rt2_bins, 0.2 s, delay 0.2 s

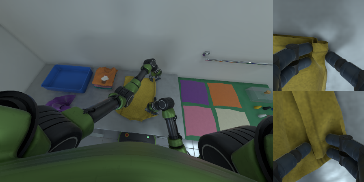R 316 -102 21, 0 -8 -100, -10 -99 8, 21, tips 0 -19 145, 12 19 146, -12 19 146. L 640 -120 18, 6 0 -100, -2 -100 0, 19, tips 0 19 145, 12 -17 147, -12 -17 146. Base. Head 5 62. Camera 97 5 784, 47 4 -88, 9 -100 0

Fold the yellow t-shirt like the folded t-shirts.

0 128 130 128 128 128 128 237 128 130 128 128 126 128 128 127 128 128 130 127 128 128 128 246 128 125 128 128 130 128 128 131 128 128 128 128 128 128
